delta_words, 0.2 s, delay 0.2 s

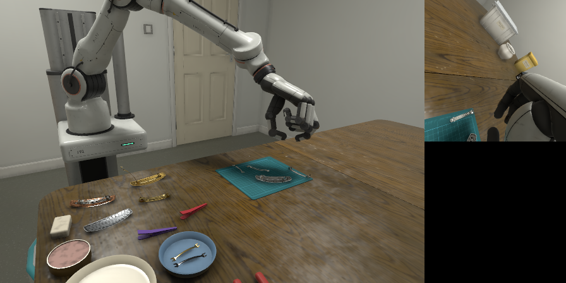R 230 256 696, -2 96 -29, 94 -7 -32, 9, tips 24 45 155, 25 89 157, 9 62 106, -14 57 94, -30 55 85. Camera 368, 1 35 94, 100 -2 0

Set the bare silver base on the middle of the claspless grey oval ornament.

R right 17 down 12 near 6 tipaway 7 ccw 10 tipleft 2 close 1t500500501i500500500m500500500r500500499l500500499
